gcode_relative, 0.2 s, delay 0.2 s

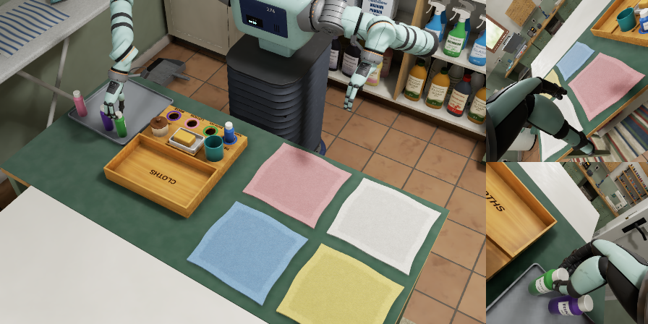R 664 -233 104, 0 0 -100, 100 1 0, 15, tips 13 23 105, 18 52 106, 3 49 105. L 342 444 236, 0 0 -100, -100 0 0, 81, tips 13 10 103, 18 -89 104, 3 -89 105. Base. Camera 1566 830 1333, -56 -36 -74, -52 85 -2

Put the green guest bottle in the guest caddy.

T1 G91 G1 X-13.2 Y1.7 Z22.4 A0.0 B0.0 C0.0 S0.1
T1 M100 (thumb) 0.8 2.8 -1.5
T1 M100 (index) -0.1 -1.5 -0.8
T1 M100 (middle) -0.6 -1.0 -1.0
